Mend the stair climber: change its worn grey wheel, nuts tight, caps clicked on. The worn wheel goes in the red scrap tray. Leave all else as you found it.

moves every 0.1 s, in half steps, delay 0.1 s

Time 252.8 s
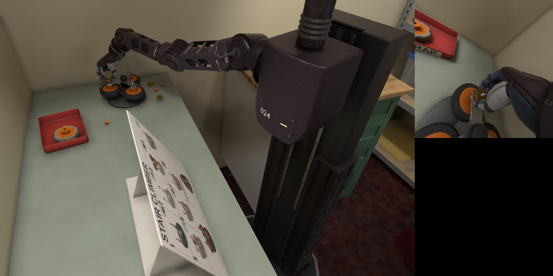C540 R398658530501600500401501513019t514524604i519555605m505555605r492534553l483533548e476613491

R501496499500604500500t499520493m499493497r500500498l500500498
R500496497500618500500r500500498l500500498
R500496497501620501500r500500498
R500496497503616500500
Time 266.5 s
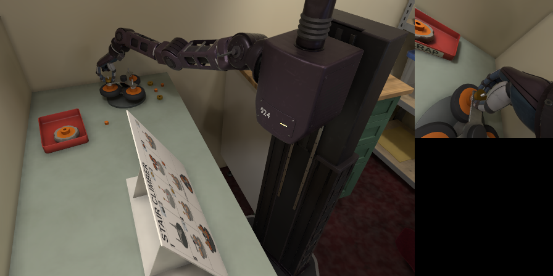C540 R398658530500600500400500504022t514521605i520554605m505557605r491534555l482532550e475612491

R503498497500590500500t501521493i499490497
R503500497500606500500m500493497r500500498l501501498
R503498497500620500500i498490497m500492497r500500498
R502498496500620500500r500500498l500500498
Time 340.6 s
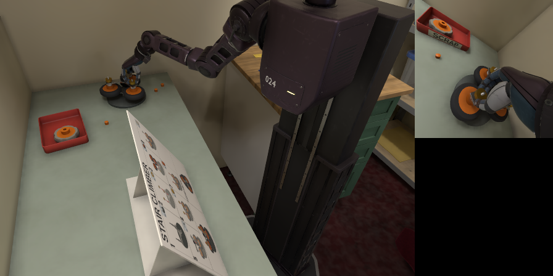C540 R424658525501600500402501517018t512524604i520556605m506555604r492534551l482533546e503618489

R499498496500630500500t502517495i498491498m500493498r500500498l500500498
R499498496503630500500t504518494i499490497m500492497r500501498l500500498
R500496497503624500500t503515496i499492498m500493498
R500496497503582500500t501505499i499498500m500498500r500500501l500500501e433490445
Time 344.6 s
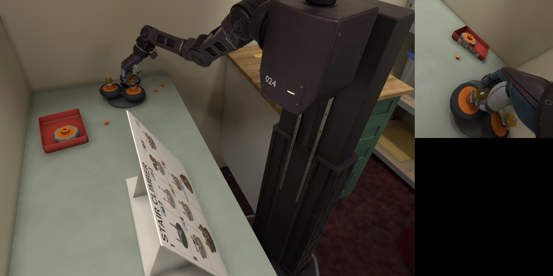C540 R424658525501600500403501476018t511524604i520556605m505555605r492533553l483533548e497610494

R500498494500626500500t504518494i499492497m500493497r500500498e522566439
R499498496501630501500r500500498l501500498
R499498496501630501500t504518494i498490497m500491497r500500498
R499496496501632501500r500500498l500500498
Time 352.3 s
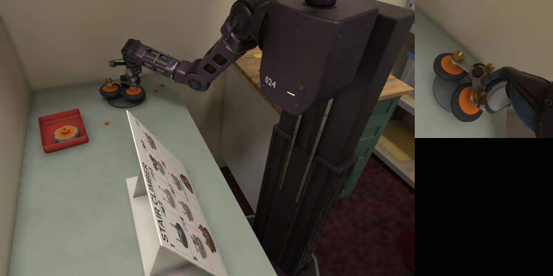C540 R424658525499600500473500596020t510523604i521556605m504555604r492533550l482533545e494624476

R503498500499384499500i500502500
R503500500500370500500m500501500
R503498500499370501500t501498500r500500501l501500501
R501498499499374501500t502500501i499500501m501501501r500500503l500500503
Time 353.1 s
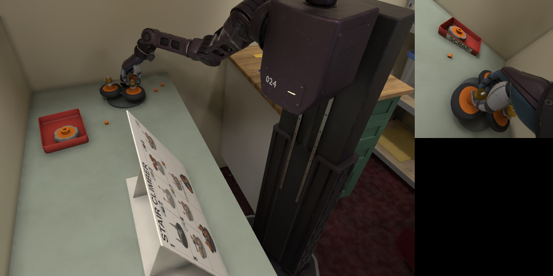C540 R424659525501600500403501477023t512522605i520557606m505557605r492534555l482533549e501609497

R501496499501492501500t501515495i499495498m500496498r500500497l500500498
R503498494500546500500t502521493i498491497m500493497
R502498496500586500500t501516495i499493498m500496498l501500498e568554491
R502496496500606500500i499492498m500495498r500500498l501501498
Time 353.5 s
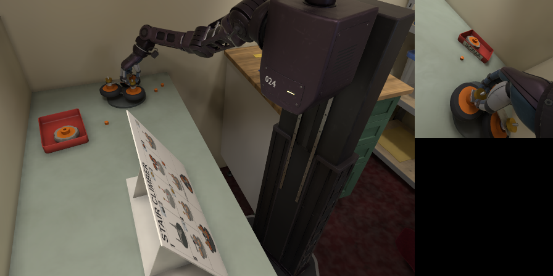C540 R424658525501600500406501466019t512524604i520556605m505555604r492534553l482533548e499606499

R502498496500614500500t504517495i499491498m500494498r500500498e537556466
R499498496501620501500t504518494i498490497m500492497r500500498l500500498
R499498496501628501500r500500498l500500498
R499496496501612501500r500500498
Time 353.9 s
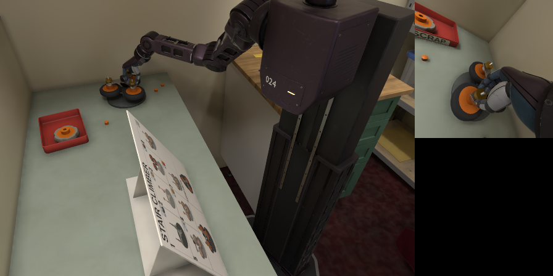C540 R424658525501600499408501540018t511525604i520556605m506555604r492534551l482534546e508617493

R499496496503582500500r500500498l500500498
R497496497503558500500
R499496499501552499500t505519493m499493497r499501498l500501499
R497494500501550499500e449502457
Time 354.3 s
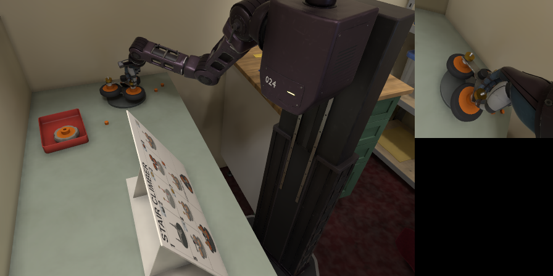C540 R424658525499600499449500586018t511525604i520556605m506555604r492534549l482534544e501622483

R499496499501540499500t503511497i499495499m500496499e443508435
R499496496500522500500t500501500i500499500m501500500r501499501l500499500
R500498497500486500500t500499500i500502500m501503500
R500498500501432499500t500496500i500504500m500504500
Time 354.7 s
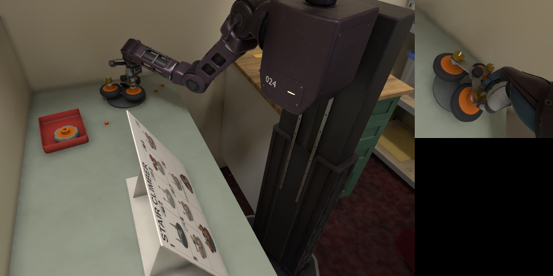C540 R424658525499600499473500596020t510524604i520556605m505556605r492535548l482535543e493624474

R501500499501390499500i500504500
R503498500500372500500i500502500m500502500
R503498500499370501500t501498500r500500502l500500501
R500498500499370501500r499500503l500499503e514444574
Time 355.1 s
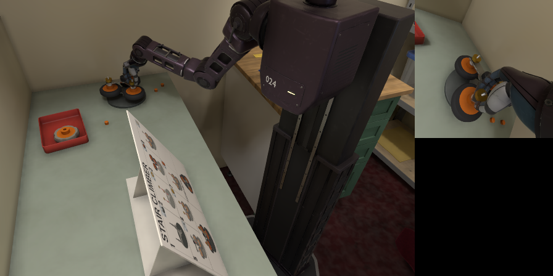C540 R424658525501600500422501563027t510520604i520560605m505559605r492534549l482534543e503623483

R500498500499376501500t502505500i500495500m500496501r499500506l501499506
R499496499499384501500
R499496499499396501500i500495500m500496500l500500503
R500496497500430503500i500499499m500499499
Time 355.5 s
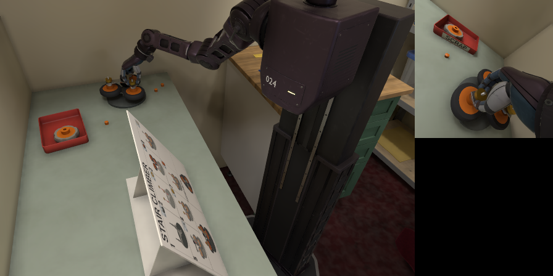C540 R424659525501600500402501483023t512522604i520557605m506557605r492534554l482533549e502611495

Rt501511497i499496499m499496498r500500499l500500499
R502496496500494500500t502519494i499492498m499493497r500500497l501500498
Rt502520493i499491497
Rt501520493i499488496m500492497r500500498l501500498
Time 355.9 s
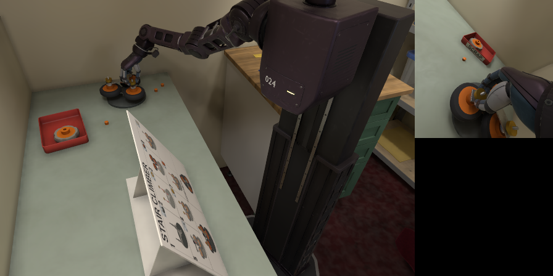C540 R424658525500600500411500454019t513524604i520557605m505555604r492534554l482533549e494604497

Rr500500498l500500498
Rr500500498
Ri498489497m500493498r500500498l500500498
R502496496500520500500
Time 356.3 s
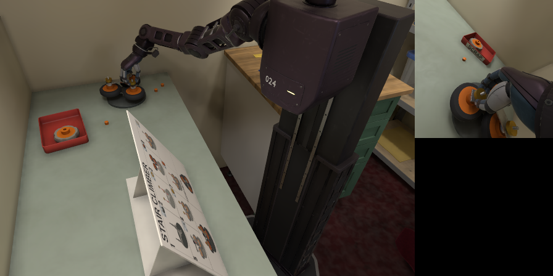C540 R424658525500600500411500454018t512524604i520556605m505554604r492534551l482533546e494604497

R502496496500558500500r500500498l500501498
R503498494501592499500e569566480
R503498494500612500500
R502498496501622501500t505519493m500492497r500501499l500501499
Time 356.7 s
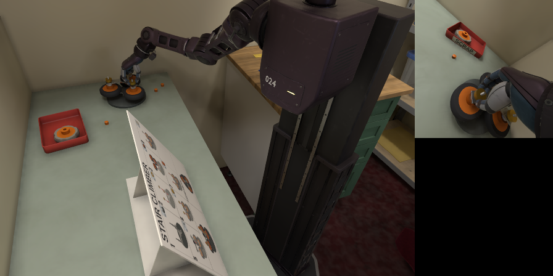C540 R424658525501600500401501486018t510525604i520555605m505554605r492533549l482534544e503612496

R502498496501628501500e493556433
R499498496501632501500
R499498496501630499500
R499496496501622499500t504515496i499492498m500494498r500501499
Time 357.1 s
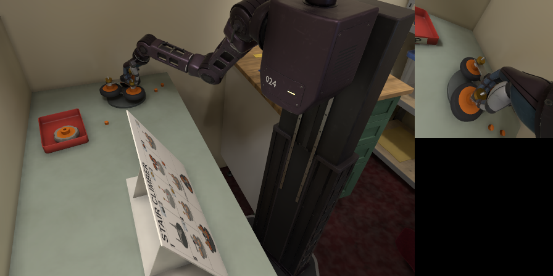C540 R424658525500600499425500566018t510525604i520555605m505554605r492534548l482535543e504623483

R499496496501582499500t502505499i500497499m500498499r500501500
R500496497501526499500t500499500i500501500m500501500r500499500
R500498497501456499500t501497500i500504500m500503500r500499500
R501498499500404497500t501496500i500505500m500504500
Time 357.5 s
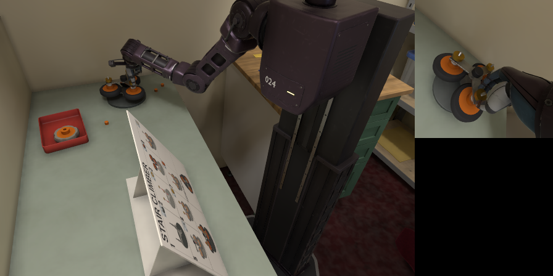C540 R424658525499600500472500596020t509523604i521556605m505555605r492535548l482535543e493624474

R503500500499378499500
R503500500500370500500i500501500
R503500500499370501500t501499500m500501500r500500503l500499502
R500498500499372501500t503505500i499495500m500496500r500500508l501498507
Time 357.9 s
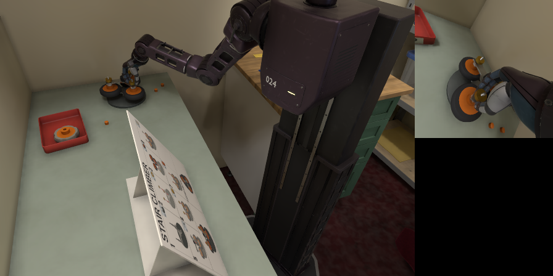C540 R424658525501600500415501552028t510519604i521560605m505559605r492534548l482535543e505622486

R500496500499380501500
R499498499499388501500i500495500m500495500
R499496499499416501500i500499499m500499499
R500496497499458501500t500511497i499496499m500496498r500500498l500501499
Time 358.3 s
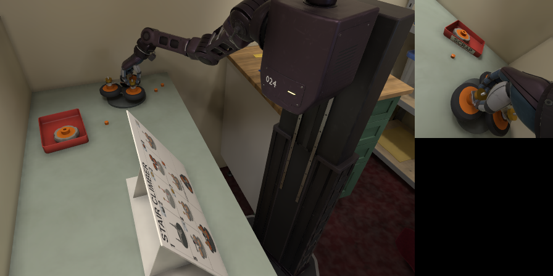C540 R424659525501600500404501471022t513522604i520557605m505556605r492534555l483532550e500608497

R502496496500510500500t501519494i499492498m500494497l500500498
R504498496500560500500t500514496i499495499m500496499r500500497
R504498496500594500500t501513496i499495498l501500498e571562483
R502498496500612500500t503511497r500500498l501500498
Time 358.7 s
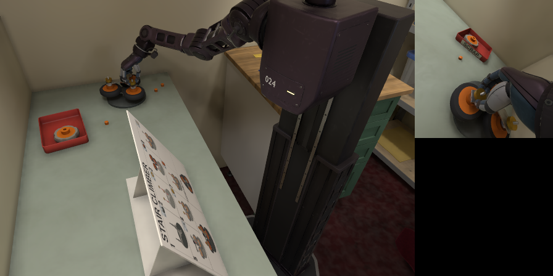C540 R424658525501600500405501470018t511524604i520556605m505554604r492534553l482533548e500608498

R500498494500622500500t504514496i499492498m500493497r500500498
R499498496501626501500t504515495i499491498m500492497r500500498l500500498e494556437
R499498496503630500500t504517495r500500498l500500498
R499498496503632500500t504519494i498489497m499491497r500500498
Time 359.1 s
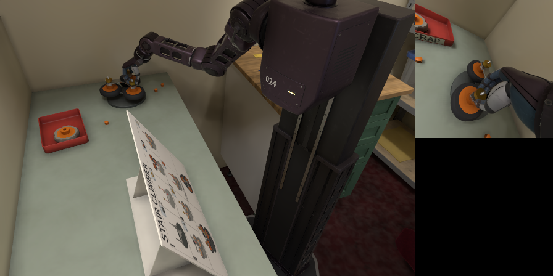C540 R424659525501600499412501547018t511525604i520556605m505555604r492534551l483533546e507620489

R497498494503624500500t503514496i499492498m499493498
R499496496503580500500t501505499i500497500m500498500r500500501
R500496497501524499500t500499500i500502500m501502500l500500501
R501498499500458497500t501497500i500504500m501503500
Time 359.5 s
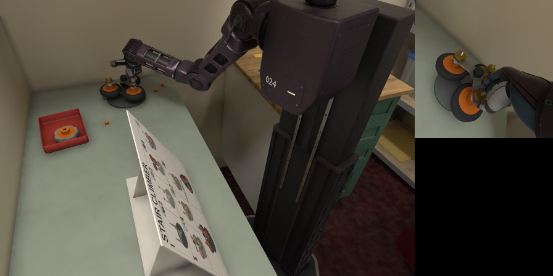C540 R424658525499600500471500596019t510524604i520556605m505555605r492534549l483533545e495624476

R501498499499406499500t501497500m500503500
R501500499500378500500i500502500
R501498499500370500500m500501499
R501498501500370500500t501499500r500500501l500500501
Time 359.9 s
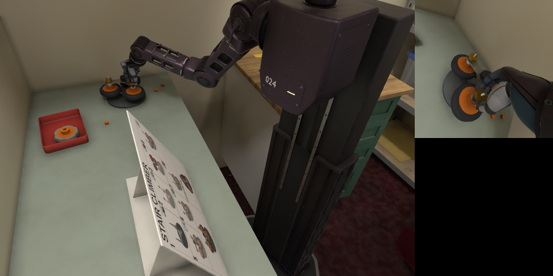C540 R424658525501600500429501570026t511521604i520559605m505558605r492534551l482533546e503623484

R501498501499376501500t502505500i500496500m500496500r499500505l500500505
R500498500497384503500t501505500m500497501
R499498496499390501500t501504500i500495500m500502501l500500503
R497496497499414501500t500503499i499499499m500500499
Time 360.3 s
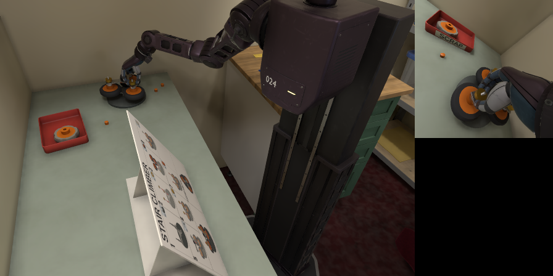C540 R424659525501600500400501491022t513522604i520557605m505557605r492534555l482533549e504611497

R499494499499452501500t501511497i499496499m500495498r500500498l500500498
R501496499500504500500t502519494i499492498m500491497l501500498e503492506
R503498497500556500500t501520493m500492497r500500497l501500498
R503498494500592500500t501517495i499492498m500495499l501501498
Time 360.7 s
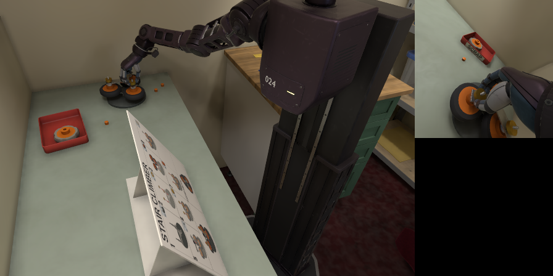C540 R424658525501600500410501457019t513524604i520556605m505554604r491534554l482533549e496604499

R503498494500608500500t502514496m499496499r500500498
R500498494501612501500t503516495i498491497m499493498r500500498l500500498e535548473
R499498496501618501500t504518494i498490497m499492497r500500498l500500498
R499498496501622501500m500492497r500500498
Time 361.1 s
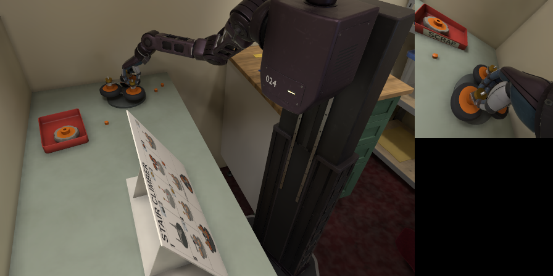C540 R424659525501600499403501523018t511525604i520556605m505555604r491534551l482533547e509613497

R499496496501604501500r500501498l500501498
R499496496503572500500t505519493r500501498
R499496499501550499500
R499496499501542499500
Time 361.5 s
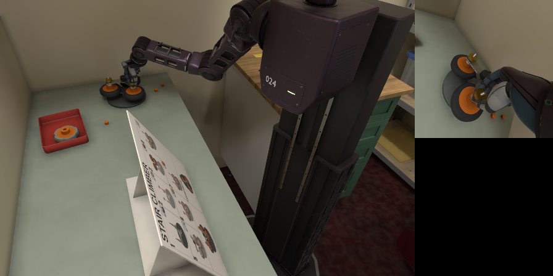C540 R424659525499600499440500580018t510525604i520556605m505555604r492534549l482534544e504621487

R499496499501538499500r500501499l500501499
R497494500500538500500e460506469
R497494500500536500500t503514496i499493498m500495498e442518428
R497496497501524499500t501504499i500498500m500499500l500499500e449516430
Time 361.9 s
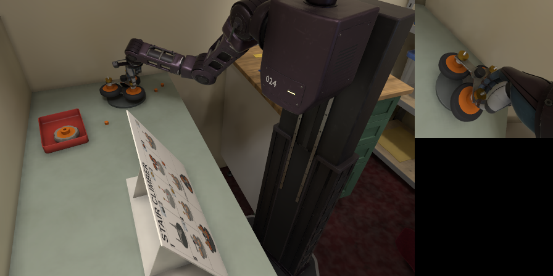C540 R424658525499600500464500593018t511524604i520556605m505554604r492535548l482535543e498622482

R499498496500498497500t501500500i500502500m500502500r500499501l500499501
R500498497500446497500t501498500i500504500m500504500
R501500499500400500500t501497500i500504500m500504500
R503500500500376500500
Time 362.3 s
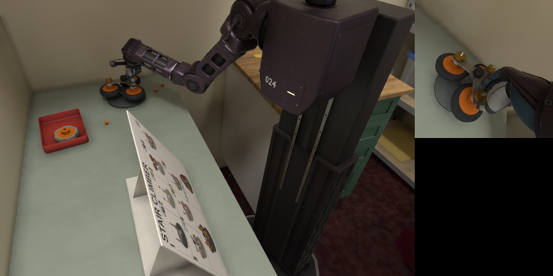C540 R424658525500600499461501592023t510522604i520557605m505557604r492535548l481534544e495624475

R503498500500372500500t500498500i500501500m500501500
R503498500500370500500t501498500r500500502l500500501
R501498499499372501500t502505500i500495500m500496500r500499507l501499506
R500498500499380501500t502505500
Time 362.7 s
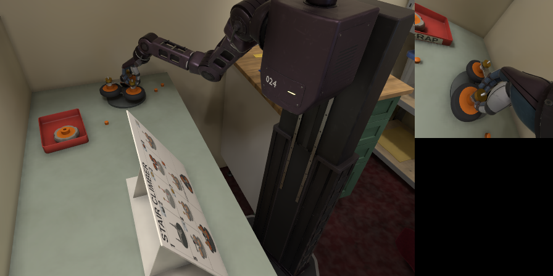C540 R424659525501600500405501530027t511520604i520560605m505559605r492534549l481534544e506619489

R499498499499390501500i500495500
R499496499499420501500t500501500i500499500m500501500
R500494497499462501500t500509498i499496499m500498499r500501499l500500499
R502496496500516500500t501517495i498492498m500494498r500500497l500500498
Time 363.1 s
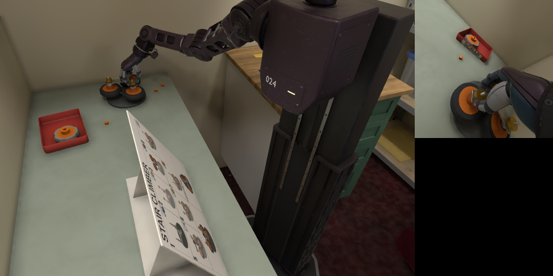C540 R423659525500600500409501458022t513522605i520556606m505556605r492533555l482533550e496605497

R504498496500564500500t501515495i499494498m500495498e553552487
R503498494500598500500t501512496m500498499r500500498l501500498
R502498496500616500500t503513496i499493498m500496499r500500498l501501498
R500498494501626501500t504513496i499491497m500494498r500500498e522562447
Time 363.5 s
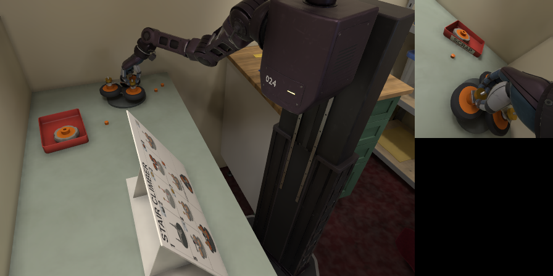C540 R424659525501600500401501489019t511525604i520557605m505555604r492534553l482533548e503612495

R499498496501628501500t504516495i498490497m500493498r500500498l500500498
R499498496501632501500t504517494i498489497m500493497r500500498l500500498
R499498496501632499500i498490497r500500498
R499496496503616500500t503512497i499493499m500496499
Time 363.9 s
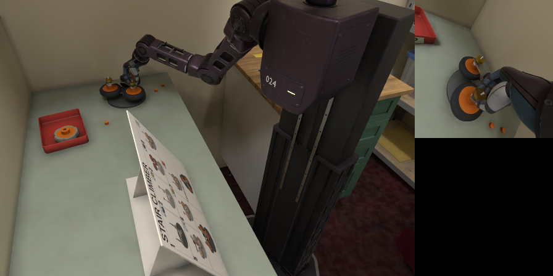C540 R424659525500600499428501569018t511525604i520556605m505554604r492534550l482534545e503623483

R497496497503570500500t501503500i500498500m500499500r500500501l500500501
R499496499501512499500t500499500i500502500m500502500
R500498500500446497500t501497500i500504500m500503500
R501498499500398500500m500503500
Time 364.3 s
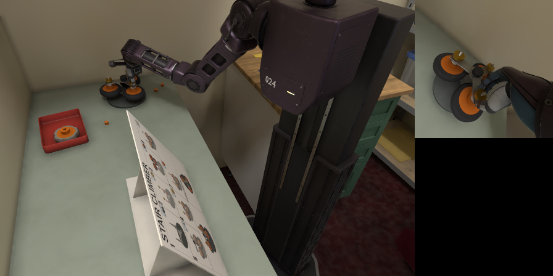C540 R424659525500600500471500596020t510523604i520557605m505556604r492533550l482534545e494624475

R503498500500376500500i500501500
R503498500500370500500
R500498500499368501500t500499500r500500501l500500501
R500498500499374501500t502504501i500495500m500497501r500500505l500499505
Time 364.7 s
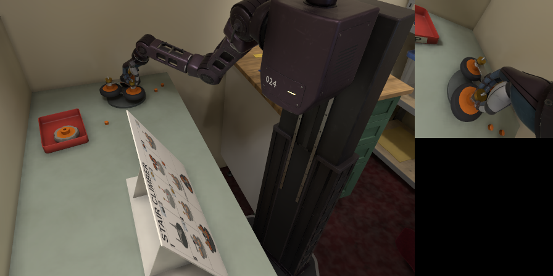C540 R424659525501600500412501548025t511521604i520559605m505559604r492534550l482534546e505621487

R500496500499384501500l500499504
R499498499499392501500i500496500m500496501
R499496496499422501500t500505498i499497499m500499499
R500496497499462501500t501513496i499493498m500496498r500501498l500500498
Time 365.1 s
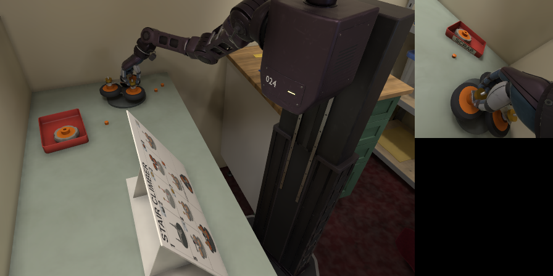C540 R424659525501600500405501469021t513522605i521557606m505556606r492533555l482533550e499607497

R502496496t501518494i499492497m500494497r500500497l501500498
Rt500514496i499493498m500496499
Rt500515496i499492498m500496499r500500498l501501498
Rt501517495i498490498m500494498r500500498
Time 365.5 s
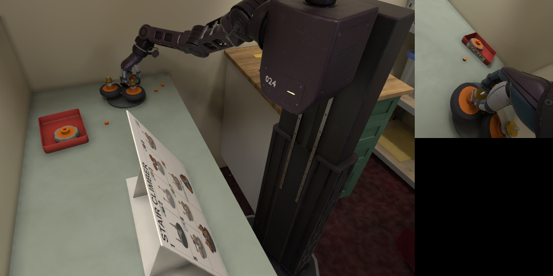C540 R424659525500600500412500453019t512524604i520556605m505554604r492534553l482533548e494603498

R502496496t502518494r500500498l500500498
R502496496500514500500r500500498l500500498
R502496496500550500500r500500498
R502496496500586500500t502517495i499491497m500495498r500500498l500500498e569560486
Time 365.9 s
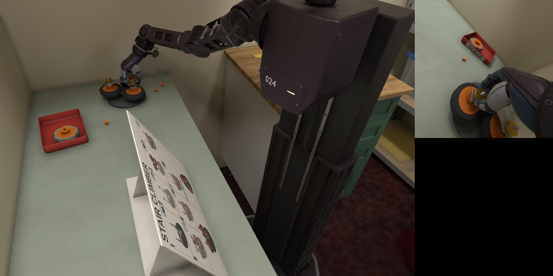C540 R424659525501600500410500456018t512524604i520555606m505554605r492534550l482533545e495604498

R502496496501608501500
R502498496501618501500t503519494i499490497m500493498r499501498l500501499
R502498496501624501500t504520493i498489496m500492497
R499498496500628500500t504519494
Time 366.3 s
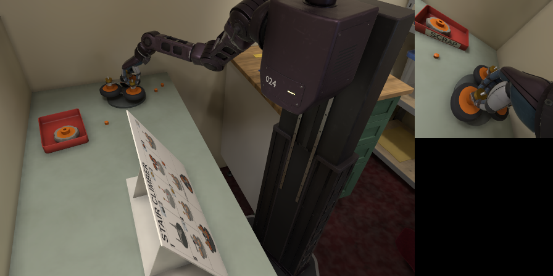C540 R424659525501600500402501521018t510525604i520555606m505555605r492534548l482534544e507616493

R499498496500630500500t505517494i498490497m500493497r500501499l500501499
R499496496501628499500t504516495i499491497
R499496496501594499500t502507498i499496499m500497499
Rt500500499i500501500m500501500r500499501l500499501
